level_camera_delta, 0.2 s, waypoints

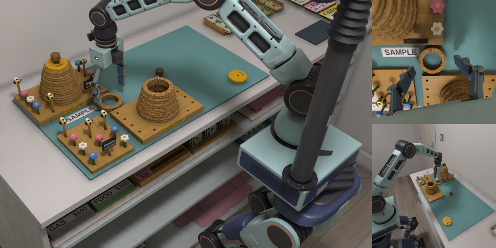R -200 953 1209, 1 100 0, 53 0 85, 108. Base. Camera 1021, 3 67 74, 100 -5 0

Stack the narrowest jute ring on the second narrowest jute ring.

R498504500501500501500 B500500500
